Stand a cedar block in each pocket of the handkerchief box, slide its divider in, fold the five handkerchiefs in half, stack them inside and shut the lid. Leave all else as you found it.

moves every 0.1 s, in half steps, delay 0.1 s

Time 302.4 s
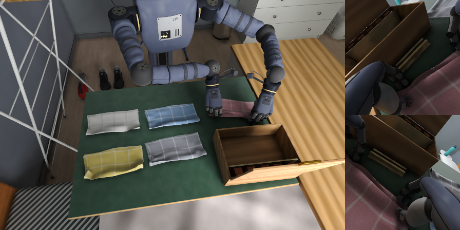C554 R555695396511599500507499400011t516536623i524562624m506562624r491540561l479540555e470638400 L598695389489599502523501597023t515472624i523434625m506434625r490460566l479461560e622649490

Rt500499500 L501504503497500501500t500496499r500500499l500500499
Rt500497501i500501501m500500501 L501502503496500501500t501490498i500504499m500504499r500500497l500500497
Rm500501501r500500501l500499501 L501502503496500501500t501484496i499506498m500506498l501500497
Rt500497501r500499502l500499502 L501502503496500501500t502481494i499508497m500508496r500500497
Rr500499503 L501500503495500502500i499507498r500500497l501499497
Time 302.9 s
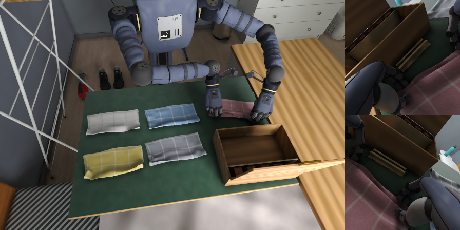C554 R555695396511599499507499400013t516535624i524563625m506562625r490541560l478541554e470637400 L598695390488599499523503597011t516464623i523438624m506438624r490460564l479461558e622649491

Rl501500502 L501498503495500502500m499505498
Rr500500502 Lt500494498i500504499r500500497
Rl501500502 L500500500498500499500r500500497l500500498
Rr500500501 Lt500495499m500503500l500500498
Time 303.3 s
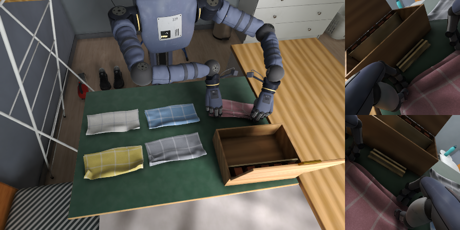C554 R555695396511599499507499400014t516533624i524563625m506562625r490540563l479540557e470637400 L598695390487599496523506597000t517456620i523442623m506442622r491460561l479460555e623649493

Rr500500501 Lt500498500i499503500m500502500r499499497l500500498
Lt499501501i500501501m501500501l500499498
Lt499503502
L500500500t499504502r500499499
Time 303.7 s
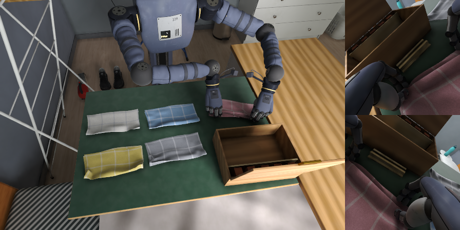C554 R555695396511599500507499400014t516533624i524563625m506562625r490541564l479540558e470637400 L598695390488599496523507597000t516456621i523442624m506442624r490459557l479459552e623649493

R502504501 Lt499504502m500500501r500499500l500500501
Lt499504501i500499500r500499502
Rt500499500r500500501 Lr500500503l500501503
R500504500i500497500m500499501r500500502l500499501 Lr500501504l501501503
Rt500505499m500499500r500500501 Lt500502501i500500501l501501503
Rt501512496i499495498m500496498r500500498l500500498 Lr500501503l501501502
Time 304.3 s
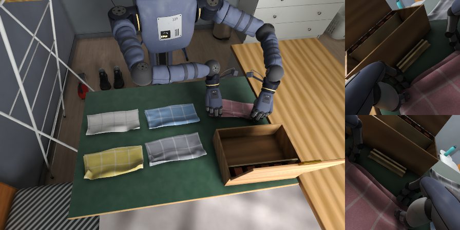C554 R555695396511599499507499400014t515533624i524563625m506561624r490540565l479539558e471638400 L598695390488599496523507597005t515462623i523442624m506442625r490459560l478460554e623649493

Rt501518494i499493497m500493497r500500497 Lm500499500l500500502
Ri499494498r500500497l501501497 Lr500500502l500500502
R500504500t501509497i499496499m500495499r500500497l501501498 Lm500500501
R500504500i499496499m500497499r500500497l501501498 Lm500501500r500500501
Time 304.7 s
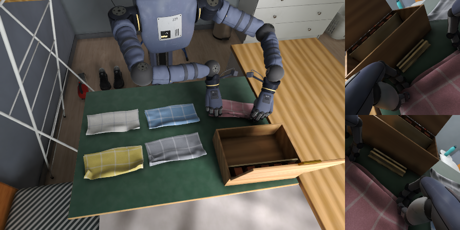C554 R555696396511599500507499400000t516547620i523557623m506556622r490540563l479539557e471638400 L598695390488599496523507597006t516462624i523442625m506441625r490459563l479460557e623649493

Rt501506498m500497499l500500498 Lr500500501
R501506503i500495499m500496500r500500497l500500498
Rl500500498 Ll500500501
Rt501507498r500501497l500501498
R501506503t501507497i499495498m499496499l500501498
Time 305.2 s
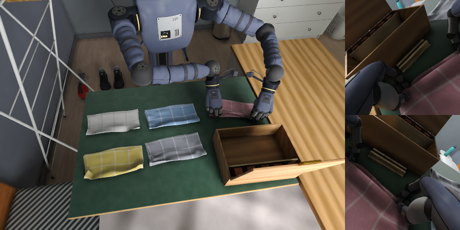C554 R555696396511599499506498400000t516548620i523556624m506554622r490540559l479540553e471638400 L598695390488599496523507597006t515462624i523442625m506442625r490459564l479460558e623649493

Rt501508497i499494498r500501498
Rm499495499r500501499l500501499
hold
Rr499501499 Lr500500501
Rr499501499
Lt500499500i500501500m500501500
Lt500494498i500504499m500503499r500500499l501500499
Lt501487495i499507497m500507497r500500497l501500498
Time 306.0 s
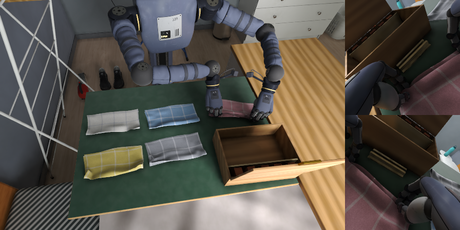C554 R556696395511599499507498400000t516548621i524556624m505554623r490542556l478542551e471638400 L598695390488599496523507597005t515462624i523442625m506442625r490459565l478460559e623649493

Lt502482493i498509496m499509496
Lr500500497l501500498
Lr500500497l500500498
Ll500500498
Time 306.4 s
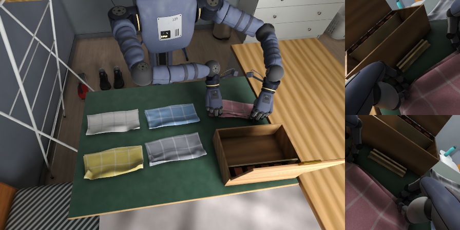C554 R556696395511599499507498400000t516548621i524556624m505554623r490542556l478542551e471638400 L598695390488599496523507597000t516458623i523445624m506444624r490459562l479460557e623649493

Lr500500497l500500498
Ll500499498
Lr500499497l500499498
R499502504 L500496500l500499498
R499494504 L500492500l500499498
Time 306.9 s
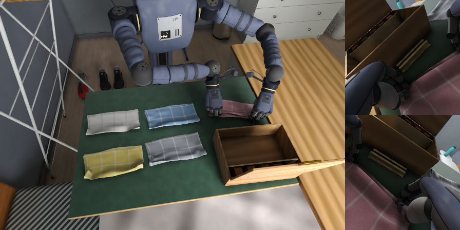C554 R556696395511599499507498400000t516548621i524556624m505554623r490542556l478542551e471638400 L598695390488599496523507597000t516458623i523445624m506444624r490459559l479460553e623649493

R499486502t501508497i498494498 L500486500r499499498
R500478500m500496498 L500482500l500499499
R500476500t501509496i499493498m500496498r500501500 L500482500
R500480500t499491503i501502501m501503502r500499504l501498504 L500486500r500499499
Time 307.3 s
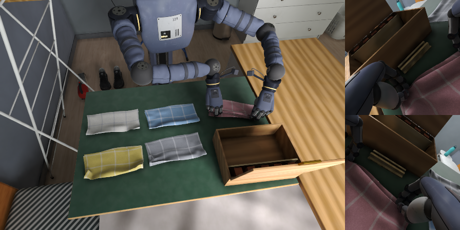C554 R555693396511599500507499400000t516548621i523556624m505553623r490542556l478542551e471636400 L598692390488599496523507597000t516458623i523445624m505446624r490458556l478458551e623648494

R500490500t499495503i501498501m501499502r501498510l501497509 L500492500
Ri500497501 Lr500499500
Rm500496501r500499506
R500496500t500487501i500509500m500511500l500500501 L500496500
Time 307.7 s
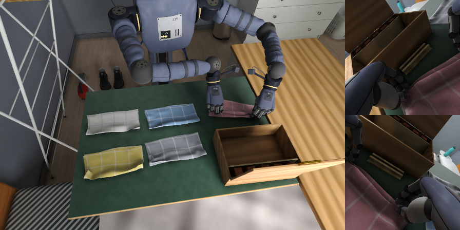C554 R556691396511599500507499400000t515542624i524555626m506553625r490541564l479539558e471635399 L598691390488599496523507597000t516458623i523445624m505446624r490457556l478458551e623648493

R500492500500502500500t500479501i501522501m500520501 L500492500
R500486500500504500500t500476500i501524500m500522499 L500486500
R499482502500504500500i500515500m500516500 L499482502
R499480502500504500500i499505499 L497480501
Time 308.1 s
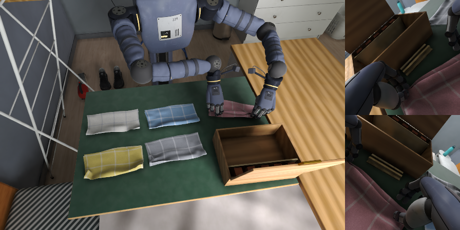C554 R556689396511599500505499400031t515525625i525572626m506570626r490540566l479539560e471634399 L598689390488599496523507597000t516458623i523445624m505446624r490457556l478458551e623647493

R502482501 L498480499
R500486500m500501500 L498478499
R500490500 L500478500
R500492500 L499478502
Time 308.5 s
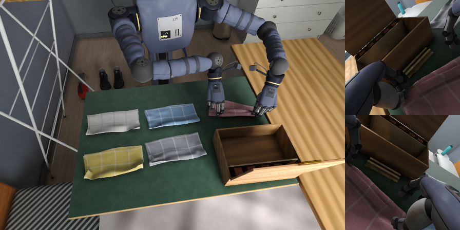C554 R556685396511599499504499400046t515517624i524577626m506577626r490540566l479539560e471632399 L598685390488599496523507597000t516457623i523445624m505446624r490457556l478458551e624646493

R503492499 L497476501
R501492498 L497478501
R500494500 L497478501
R500496500 L499480502
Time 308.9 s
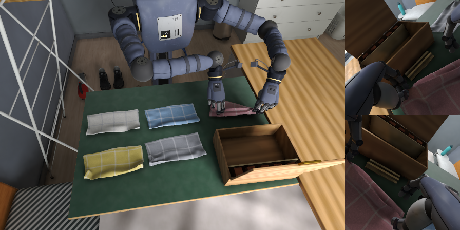C554 R556684396511599499504499400046t515516624i524577626m506577625r490540566l479539560e472631399 L598680390488599496523507597000t516457623i523445624m505446624r490457556l478458551e624644493

R502496501 L499484502
L500490500
R500498500 L498496499
hold
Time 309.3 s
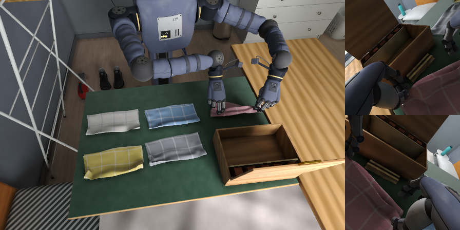C554 R556683396511599499504499400046t515516624i524577626m506577625r490540566l479539560e472631400 L598677390488599496523507597000t516457623i523445624m505446624r490457556l478458551e624643493

hold
hold
hold
hold
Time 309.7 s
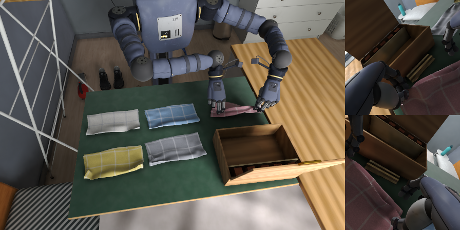C554 R556683396511599499504499400046t515516624i524577626m506577625r490540566l479539560e472631399 L598677390488599496523507597000t516457623i523445624m505446624r490457556l478458551e624643493

R503506499500502500500t500501500m500499500
R505514498t500505500i500497500m500497500r500500499
R508520496500502500500t500501500i500499500m500499500r501500500
R508522494t500506499i500496499m500497499r500500499l500500499
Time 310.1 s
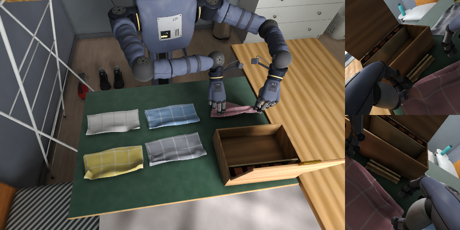C554 R557685396511599499503499400042t515519624i524576626m506576625r490540566l479539560e473631400 L598677390488599496523507597000t516457623i523445624m505446624r490457556l478458551e624643493

R506524496500502500500t500499500i500501500m500500499r500500501l501500500
R505524498i500501500m500501500
R504522499m500501501
R503520499
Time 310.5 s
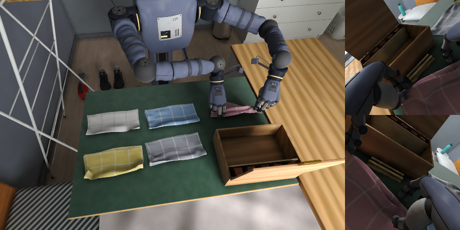C554 R558690395511599499502499400042t515519624i524575625m506576625r490540566l479539560e474634401 L598677390488599496523507597000t516457623i523445624m505446624r490457556l478458551e624643493

R500518500
R500518500
R500516500e501518503
R501512498e497524503
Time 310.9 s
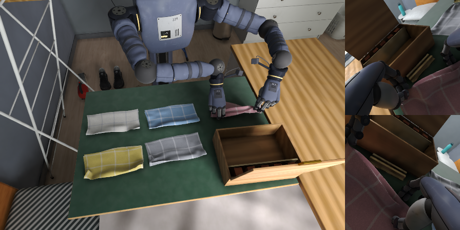C554 R559694395511599499502499400042t515518624i524576625m506576626r490540566l479539560e475636401 L598677390488599496523507597000t516457623i523445624m505446624r490457556l478458551e624643493

hold
R498502499
hold
hold
R500500500t500502500i500497500m500497499
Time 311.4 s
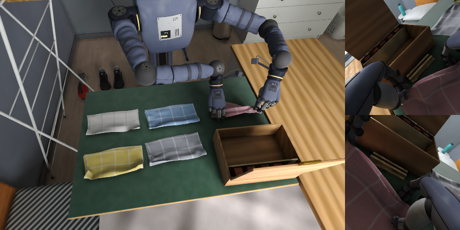C554 R559695395511599499502499400042t515518624i524576625m506576626r490540566l479539560e474639402 L598677390488599496523507597000t516457623i523445624m505446624r490457556l478458551e624643493

Rt500508499m500496499r500500499l500500499
Rt501515497i499493499m500492498r500500497l500500498
Rt501520496i499491499m500491498l500500497
Ri499491498m500491498r500500497
Rt501510498i500493499m500493499r500500497l501501497
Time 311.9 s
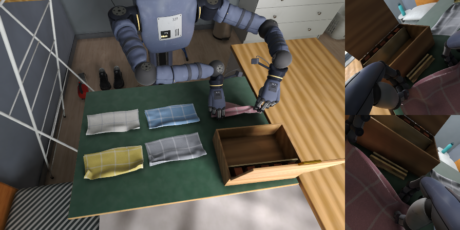C554 R559695395511599499502499400022t516532622i523569625m506568624r490540564l479539558e474639402 L598677390488599496523507597000t516457623i523445624m505446624r490457556l478458551e624643493

Rt500503500r500500497
Rt500499501r500500497l501501498
Rt500499501i500498500m500498500r500500497l500500498
Rl500500498
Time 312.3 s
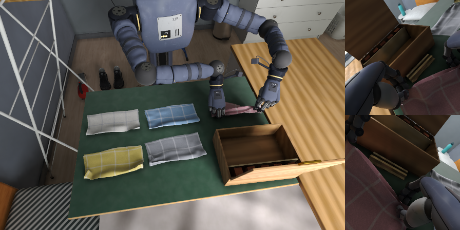C554 R559695395511599499502499400007t516540621i523562624m506561623r490540561l479540555e474639402 L598677390488599496523507597000t516457623i523445624m505446624r490457556l478458551e624643493

Rt500501500i500498500m500498500r500501497l500500498
Rt500508497i500495499m499495499l500501498
Rt501509497i500494499
Rt501509497m500495499r499501499
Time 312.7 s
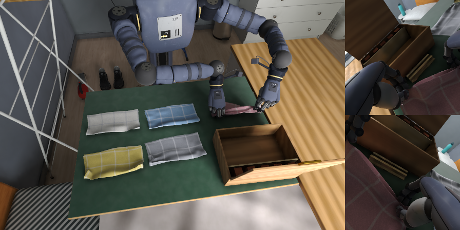C554 R559695395511599499502499400004t516541621i523560624m506559623r491541558l479540552e474639402 L598677390488599496523507597000t516457623i523445624m505446624r490457556l478458551e624643493

Ri499495499m500496499l500501499
Rt501508498m500495499r499501499
Ri499494498r500501499
Rt501509497m500495498r500502499
Rt501510497i499493498m500494498
R500500500
R500496500i499492498
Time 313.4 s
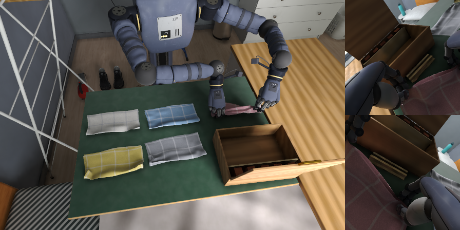C554 R559695395511599499502499400000t516543621i523559624m506557623r490543556l478542551e474639402 L598677390488599496523507597000t516457623i523445624m505446624r490457556l478458551e624643493

R498490499i499491497m499493497 L500498500
R498484499t501511495
R497478497 L500496500
R497476497498500499500m500493497 L501494498
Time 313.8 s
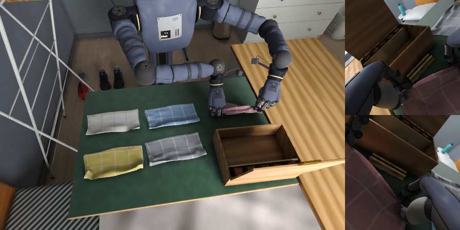C554 R558693394511599499502499400000t517543622i524559625m506556624r490543556l478542551e474638401 L598676390488599496523507597000t516457623i523445624m505446624r490457556l478458551e624643493

R496474499 L501494498
R499470497 L501492498
R499462496498498499500 L502488501
R498456493498496499500 L503482499500498500500
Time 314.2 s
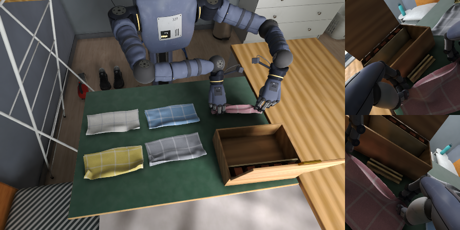C554 R558687394512599498502498400000t517543622i524558625m506556624r490543556l478542551e473635401 L598675390488599496523507597000t516457623i523445624m505446624r490457556l478458551e624643492

R499450491498494499500 L504476499501496503500
R497446490499494497500 L505472498501496503500
R498444489497494497500 L505470498499496502500
R500446487496492499500e491476495 L505468498500496500500
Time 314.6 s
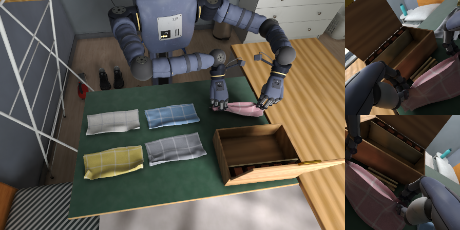C554 R558677392513599498505497400000t517543622i524558625m506556624r490543556l478542551e471629399 L599671390487599496521507598000t516457623i523445624m505446624r490457556l478458551e624641492

R500446487498492499500e491478497 L505466498500494500500e502484494
R501446485498492499500 L503464497499494502500
R502444482496492499500 L504458495499494502500
R503446480496490499500 L505456491500492500500
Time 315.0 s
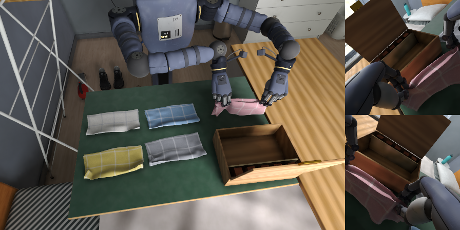C554 R558665389514599496511495401000t517543622i524558625m506556624r490543556l478542551e469623398 L600663389486599495517507598000t516457623i523445624m505446624r490457556l478458551e625638491

R505444474496488499500 L505450487498490499500
R506444472496488499500 L505448485498490499500
R503444473498490499500 L505448487498490499500
R503446473496490499500 L505450487497490501500
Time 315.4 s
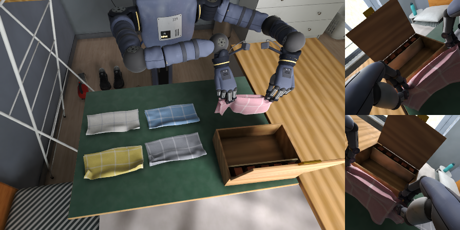C554 R559654384515599495519492402000t517543622i524558625m506556624r490543556l478542551e467617398 L601653387486599493510508599000t516457623i523445624m505446624r490457556l478458551e624635487

R504452476496490499500 L505452487496490501500
R505462480498492499500 L504462489498492499500
R503472486498494499500 L503470492498494499500
R501484492 L499484496
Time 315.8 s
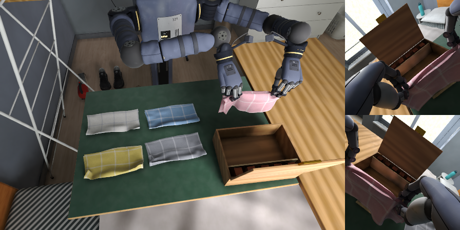C554 R560644379516599494525490404000t517543622i524558625m506556624r490543556l478542551e466612398 L602644384487599491504510599000t516457623i523445624m505446624r490457556l478458551e623632484

L500494500
R500500500 L500500500
hold
hold
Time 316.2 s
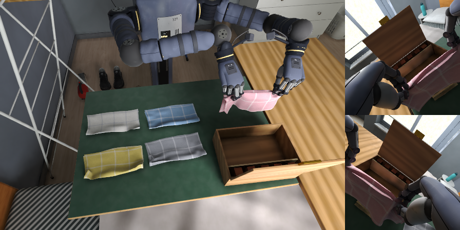C554 R560642378516598494527489404000t517543622i524558625m506556624r490543556l478542551e466611398 L602641383487599490502511599000t516457623i523445624m505446624r490457556l478458551e623631483

hold
hold
hold
hold
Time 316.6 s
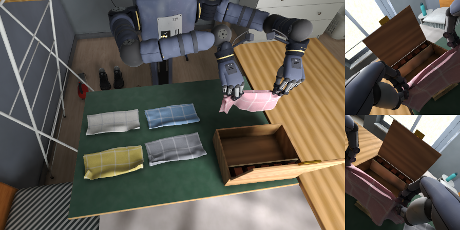C554 R560642378516598494527489404000t517543622i524558625m506556624r490543556l478542551e466611398 L602641383487599490502511599000t516457623i523445624m505446624r490457556l478458551e623631483

hold
R502500488499498502500 L503500486
R504500472 L504500472
R506500458500498500500 L505500457500502500500
R507500450 L505500451
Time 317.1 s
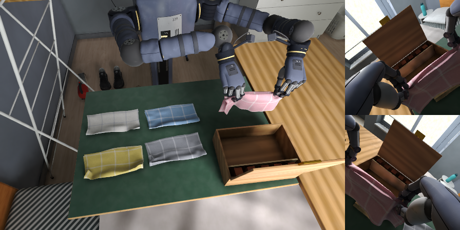C554 R561642375515599493528489404000t517543622i524558625m506556624r490543556l478542551e466611398 L603642381487599490502511599000t516457623i523445624m505446624r490457556l478458551e622631480

R506500447500498500500 L504500446500502500500
R506500447 L506502447
R507500450 L505502449500502500500
R508504454501498498500 L504502453
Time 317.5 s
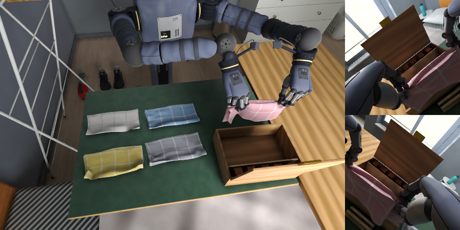C554 R562642364515599494529490405000t517543622i524558625m506556624r490543556l478542551e468612399 L604642369486599491504510599000t516457623i523445624m505446624r490457556l478458551e617630470

R506512458 L505512457e478490467
R505522462 L503522461501500498500
R505534468500500500500 L502532469
R505542479502500501500 L502542477503500499500
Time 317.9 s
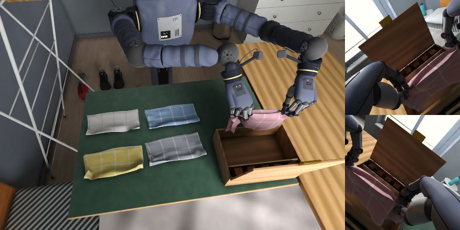C554 R564644355516599495530490405000t517543622i524558625m506556624r490543556l478542551e471614400 L605644360486599491505510599000t516457623i523445624m505446624r490457556l478458551e612628462

R501546490 L500548489
R500546500502500501500e501530496 L498546499
R500546506 L498546506502500501500
R501544509502500501500 L499544510
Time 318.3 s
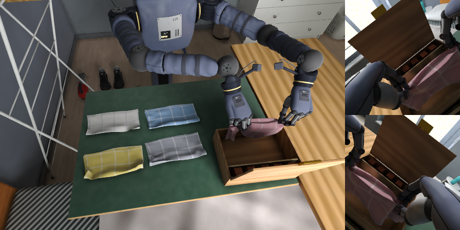C554 R565654352515599496530492405000t517543622i524558625m506556624r490543556l478542551e472619400 L605654357487599493505508600000t516457623i523445624m505446624r490457556l478458551e610632460

R498544512 L498544512
R497542514 L499540515
R499534515 L497534514
R499526515 L497528514
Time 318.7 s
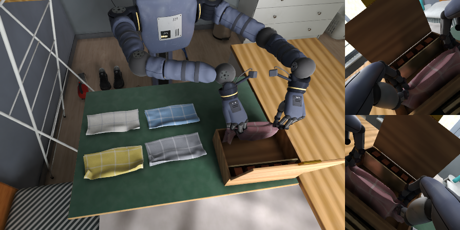C554 R564663354515599497530493405000t517543622i524558625m506556624r490543556l478542551e471624399 L605663359486599494505507600000t516457623i523445624m505446624r490457556l478458551e612637463

R499516508 L499516508
hold
L500498500
hold
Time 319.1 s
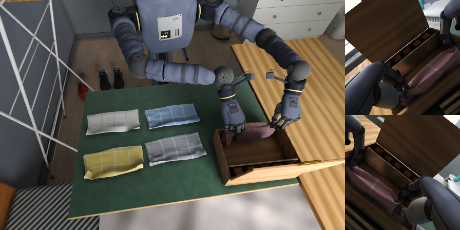C554 R564667356515599497530493405000t517543622i524558625m506556624r490543556l478542551e470626399 L605667361486599493505507600000t516457623i523445624m505446624r490457556l478458551e613639466

R499498502
hold
L499498502
hold
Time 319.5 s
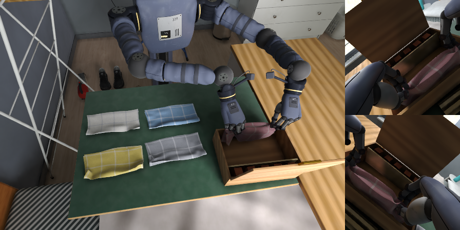C554 R564667356515599497530493405000t517543622i524558625m506556624r490543556l478542551e470626399 L605667361486599493505507600000t516457623i523445624m505446624r490457556l478458551e613639466

hold
hold
hold
R499504496 L501504496
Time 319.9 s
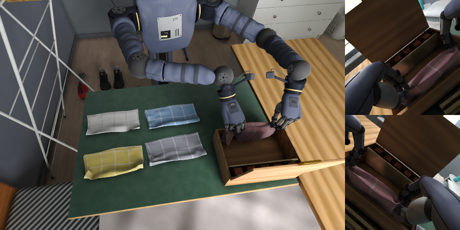C554 R564667356515599497530493405000t517543622i524558625m506556624r490543556l478542551e470626399 L605667361486599493505507600000t516457623i523445624m505446624r490457556l478458551e613639466

R501510492498500499500 L500510494498500499500
R501516490 L500514489
R502516488496500499500 L500516487496500499500
R501516485496500499500 L501518485
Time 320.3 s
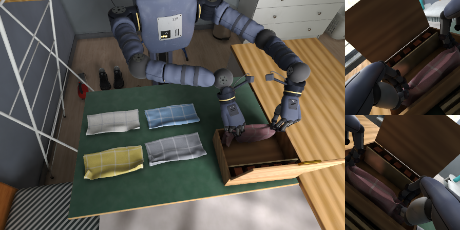C554 R565669354515599496530492405000t517543622i524558625m506556624r490543556l478542551e471627399 L605669360487599492505508600000t516457623i523445624m505446624r490457556l478458551e612640465

R501518485496500499500 L501518485496500501500
R502518484496500499500 L502516482
R502516482496500499500 L503516480496500501500
R502516477494500498500 L504516478494500500500
